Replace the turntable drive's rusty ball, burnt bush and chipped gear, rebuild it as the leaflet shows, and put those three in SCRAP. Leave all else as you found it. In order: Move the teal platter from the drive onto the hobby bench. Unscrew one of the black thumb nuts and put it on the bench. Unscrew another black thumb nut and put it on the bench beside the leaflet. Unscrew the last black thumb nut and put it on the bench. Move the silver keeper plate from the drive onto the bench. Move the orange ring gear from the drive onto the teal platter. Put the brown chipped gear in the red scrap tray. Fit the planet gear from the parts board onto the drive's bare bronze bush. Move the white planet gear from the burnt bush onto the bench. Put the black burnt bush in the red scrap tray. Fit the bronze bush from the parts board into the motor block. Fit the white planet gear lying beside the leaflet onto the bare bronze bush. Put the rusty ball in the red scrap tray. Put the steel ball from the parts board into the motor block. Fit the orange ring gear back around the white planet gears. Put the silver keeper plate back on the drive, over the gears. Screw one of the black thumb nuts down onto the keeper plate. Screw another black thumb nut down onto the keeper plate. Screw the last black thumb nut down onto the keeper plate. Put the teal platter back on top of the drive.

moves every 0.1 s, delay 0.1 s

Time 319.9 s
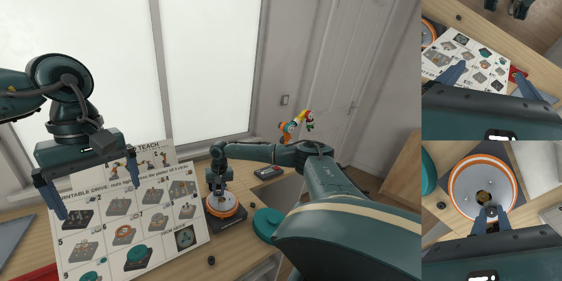C524 R508624383500600500401500486023e569555341 L447559310500600500426500433110e407520249

hold
hold
hold
R500499500
R500496500
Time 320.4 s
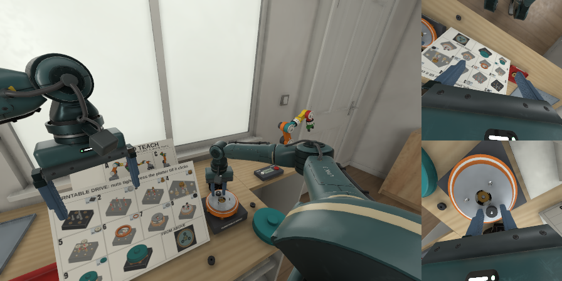C524 R508624383500600500401500488036e569555341 L447559310500600500426500433110e406520249

R500492500
R500488500
R499481496500495500504
R498472489500486500500
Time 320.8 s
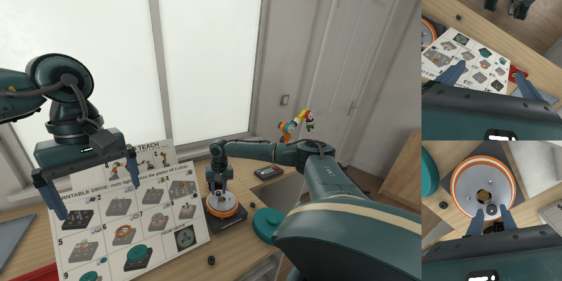C524 R508621383500600500401500488036e570554341 L447559310500600500426500433110e407520249

R497470479500473500500
R496477469500460500500
R495486463500452500500
R494493460500450500500
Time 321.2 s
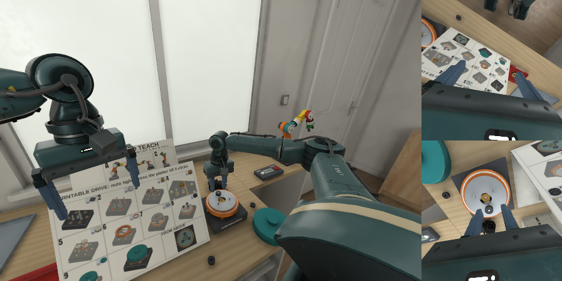C524 R507610373499600501416500446040e575551339 L447559310500600500426500433110e406520249

R494497460499449499500
R495499460499449499500e507496497
R495500460500449500500
R494500460500450500500
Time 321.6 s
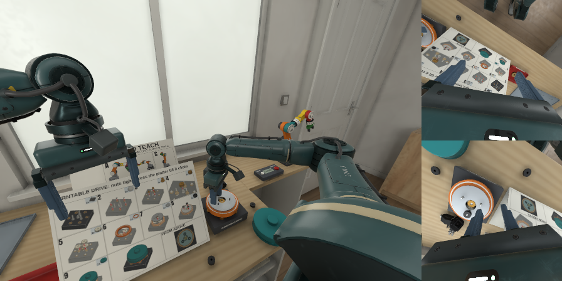C524 R505609356500600500474500404040e578550337 L448559310500600500426500433110e406520249

R495503460500450499500
R494505460499449499500
R495514461499450500500
R495525461500450500500
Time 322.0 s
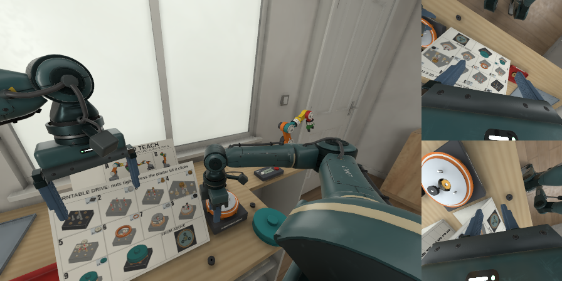C524 R502610339500600500545500411040e577552337 L447559310500600500426500433110e406520249

R496540467500458500500e489508505
R497553477500471500500e488513505
R498553488500484500500
R500544495
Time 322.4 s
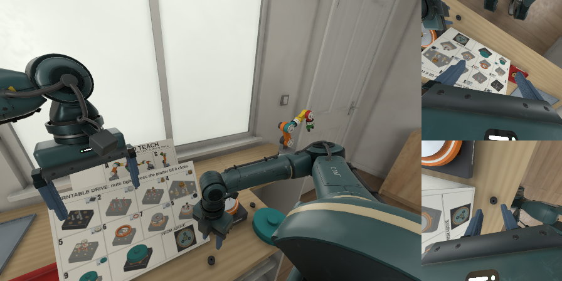C524 R501625328500600501582501443040e574555339 L447559310500600500426500433110e407520249

R500527499
R500512500
R500503501500500500500
hold
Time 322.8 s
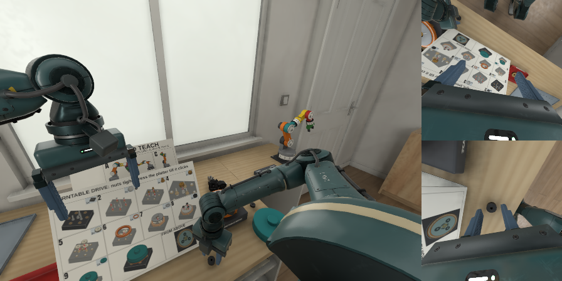C524 R501638327500600500585500448040e571560340 L447559310500600500426500433110e406520249

hold
R500508499
R499515499
R500515499
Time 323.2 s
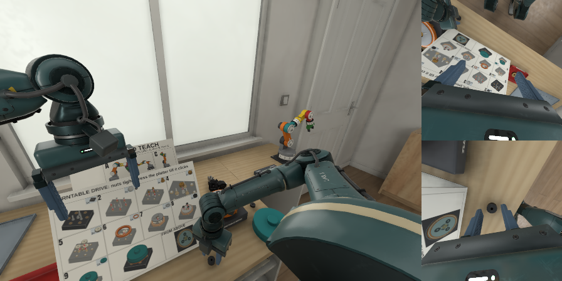C524 R501640327500600500585500448040e570561340 L447559310500600500426500433110e406520249

R499508500500500501479
R500503500
hold
hold
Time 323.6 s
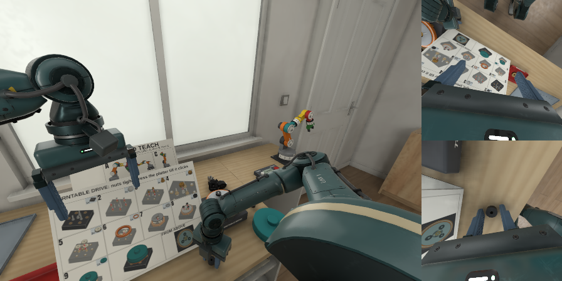C524 R501643327500600500585500448025e570562340 L447559310500600500426500433110e406520249

hold
hold
R500499500500500500494
R500494500
R500487502500498500500
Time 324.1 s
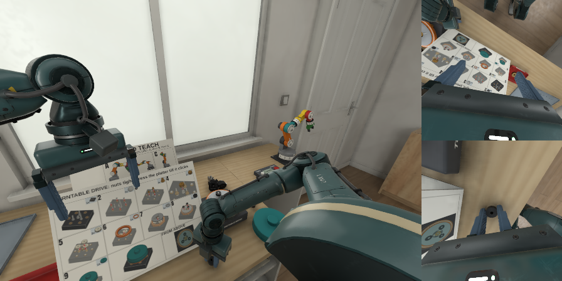C524 R501642327499600500585501448024e570562340 L447559310500600500426500433110e406520249

R502478511500489500500
R504471523499478500500
R506468536499466499500
R507470545500457499500
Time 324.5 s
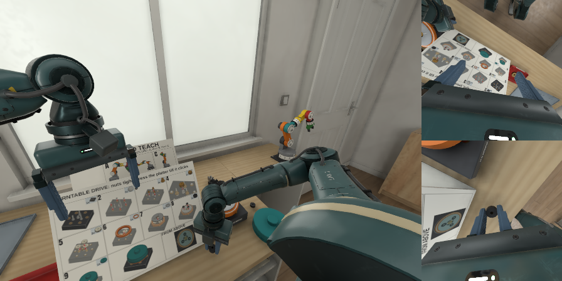C524 R502633333499600499594500467024e573558339 L447559310500600500426500433110e406520249

R508472550501451500500
R509474552500449500500
R509476551500450500500
R508481549500451500500e498493502
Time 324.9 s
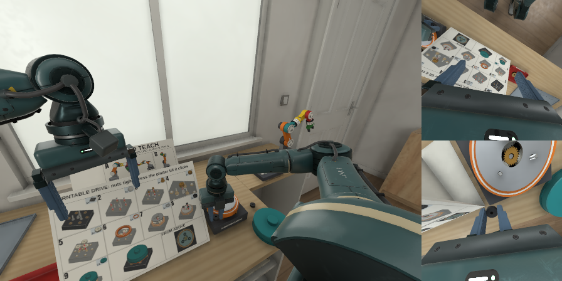C524 R506621356500600499590500543024e577553337 L447559310500600500426500433110e406520249

R507491539501460500500e495495503
R505501528501472500500
R503505515501485500500
hold
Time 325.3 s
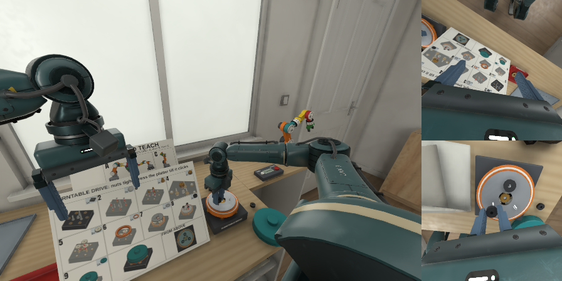C524 R508619369500600500565500576024e575552338 L447559310500600500426500433110e406520249

hold
hold
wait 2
R500501500
R500503500
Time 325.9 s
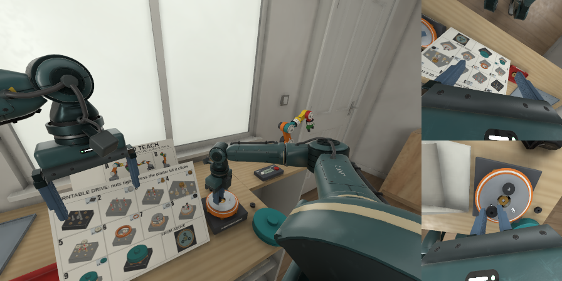C524 R508619369500600500564500577024e575552338 L447559310500600500426500433110e406520249

R500504500
R499505500
R499505500
R500505500
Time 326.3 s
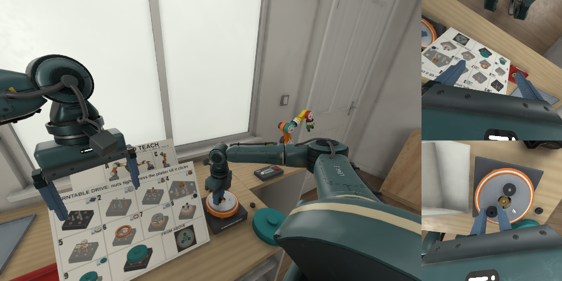C524 R508621369500600500564500577024e575552339 L447559310500600500426500433110e406520249

R500505500
R500505500
R500505500
R500505500
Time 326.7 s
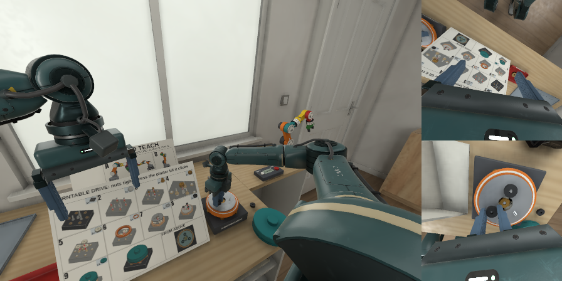C524 R508623369500600500564500577024e575553339 L447559310500600500426500433110e406520249

R500505500
R501507500
R500501501
hold
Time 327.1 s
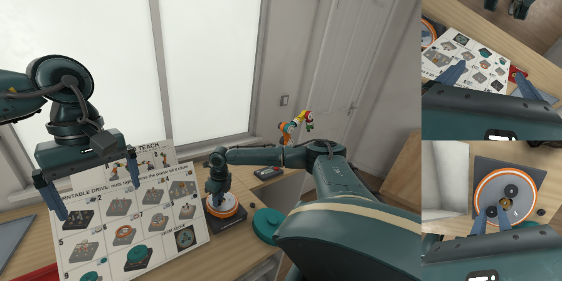C524 R508624369500600500564500577024e575553339 L447559310500600500426500433110e406520249

hold
hold
hold
hold
R500501500500504500500
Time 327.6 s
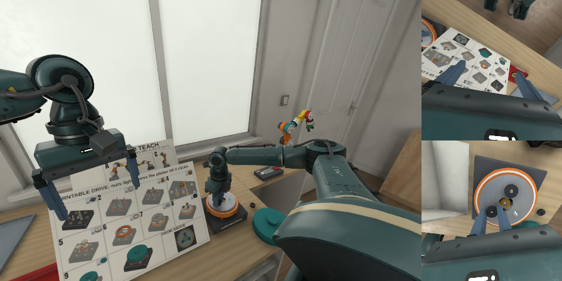C524 R508623369500600500564500577024e574553339 L447559310500600500426500433110e406520249

R500501500500524500500
R500501500500546500500
R500501500500559500500
R500501500500562500500
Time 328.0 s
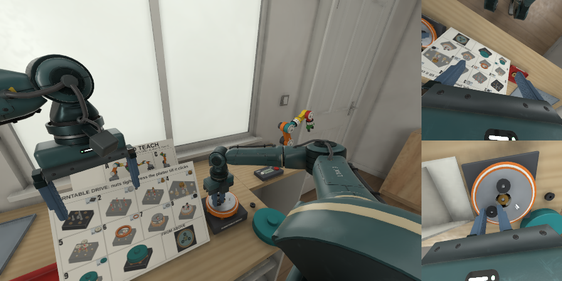C524 R508623369500600500595500533024e575554339 L447559310500600500426500433110e406520249

R500501500500562500500
R500501500500562500500e501497500
R500501500500562501500
R500501500500562501500
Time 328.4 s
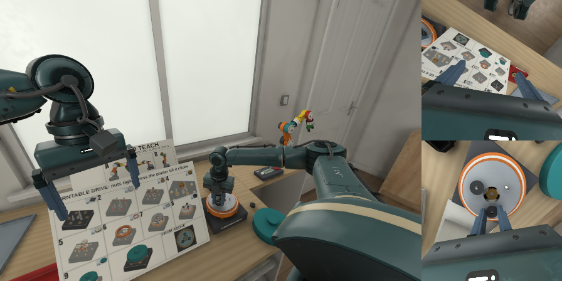C524 R508623369500600500585500447024e575553339 L447559310500600500426500433110e406520249

R500501500500562500500
R500501500500561500500
R500501500500562500500
R500501500500562500500
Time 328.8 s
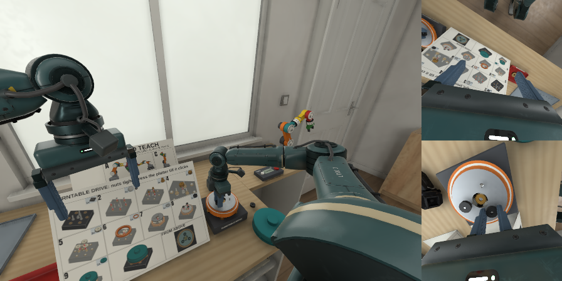C524 R508623369500600500513500401024e575554338 L447559310500600500426500433110e406520249

R500501500500562501500e500499500
R500501500500562501500
R500501500500562500500
R500501500499562500500
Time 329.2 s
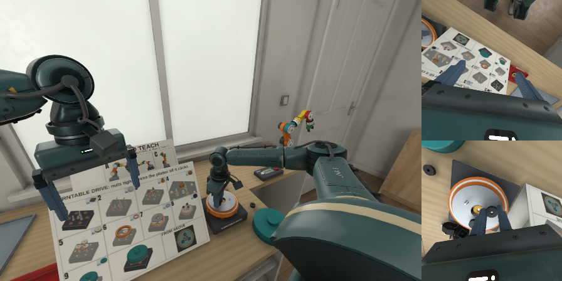C524 R508624369500600500440500420024e575554338 L448559310500600500426500433110e406520249

R500501500499561500500
R500501500500561500500e501497500
R500501500500562500500
R500501500500562501500
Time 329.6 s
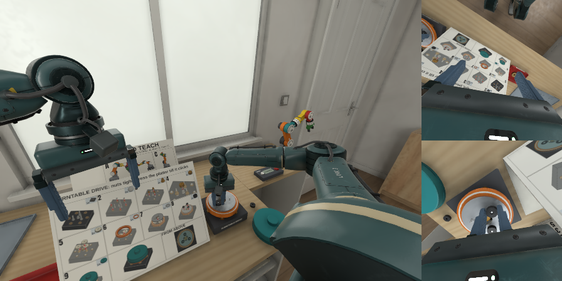C524 R508624369500600500400500506024e575554339 L447559310500600500426500433110e406520249

R500501500500562501500
R500501500500558500500
R500501500500537500500
R500501500500515500500
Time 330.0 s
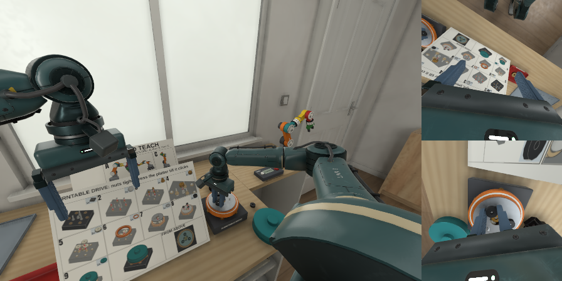C524 R508624369500600500429500570024e575555338 L447559310500600500426500433110e406520249

hold
hold
R500501500500476500512
R500501500500453500500
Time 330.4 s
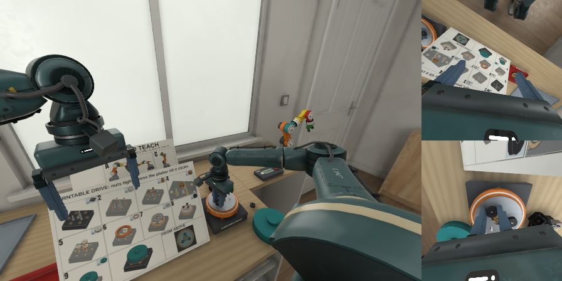C524 R508624369500600500425500567024e575555338 L447559310500600500426500433110e406520249

R500501500500442500500e501496500
R500500501500442500500
R500500501500442500500
R500500500500443500500
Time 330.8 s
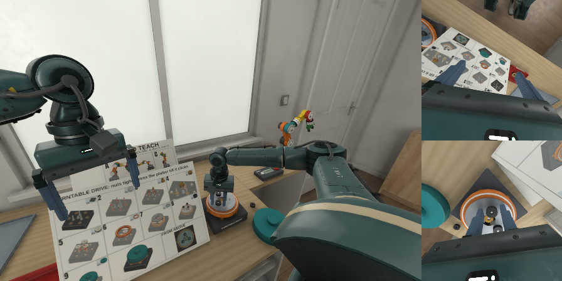C524 R508624369500600500400500490036e575554339 L447559310500600500426500433110e406520249

R500500500500443500500
R500500500500442500500
R500500500500442500500
R500500500500442500500e501496500
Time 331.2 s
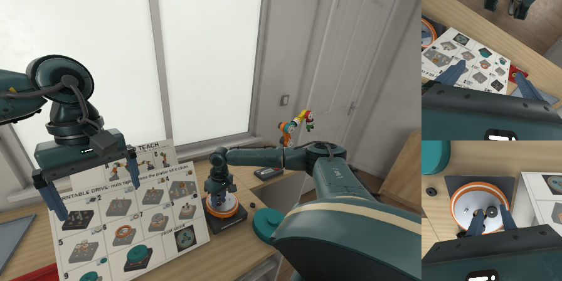C524 R508624369499600500440499420036e575555338 L447559310500600500426500433110e406520249

R500500500501442500500
R500500500501442500500
R500500499500442500500
R500500500500442500500
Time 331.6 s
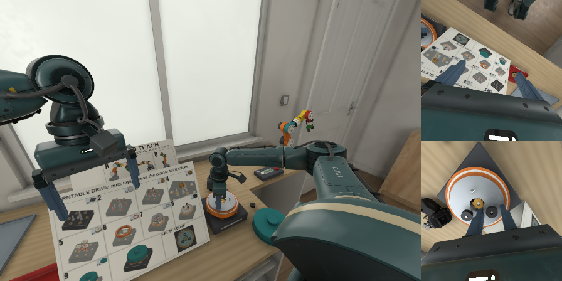C524 R508624369499600500518500402036e575554338 L447559310500600500426500433110e406520249

R500500500500442500500
R500500500500442500500
R500500500501442500500
R500500500501442500500e499497501
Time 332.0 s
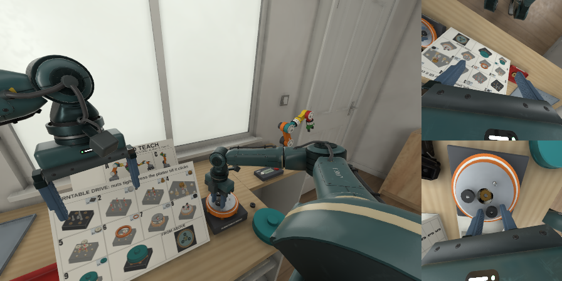C524 R508624369499600500585500447036e575554338 L447559310500600500426500433110e406520249

R500500500500442500500
R500500500500442500500
R500500500500442500500
R500500500501443500500
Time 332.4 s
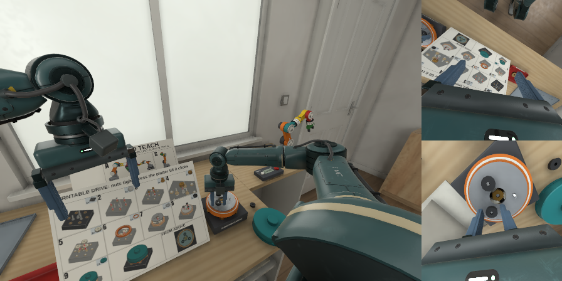C524 R508624369500600500596501527036e575553338 L447559310500600500426500433110e406520249

R500500500501443500500
R500500500500446500484e501496500
R500500500500465500500
R500500500500486500500
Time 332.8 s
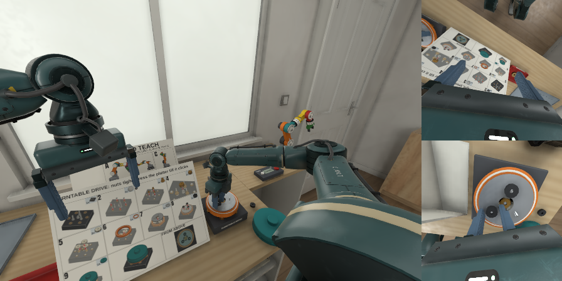C524 R508624369500600500559500581028e575553338 L447559310500600500426500433110e406520249

hold
R500500500500504500500
R500501500500525500495
R500501500500548500500
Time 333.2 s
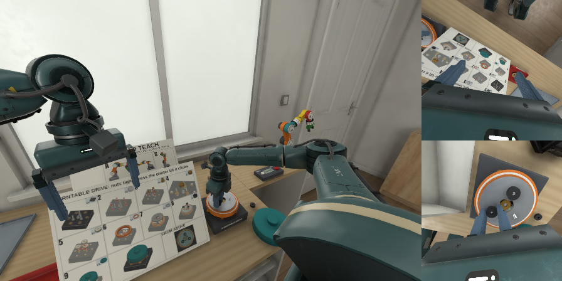C524 R508624369500600500565500576024e575553339 L447559310500600500426500433110e406520249

R500501500500560500500
R500501500499562500500
R500501500499563500500
R500501500500563500500e500500500
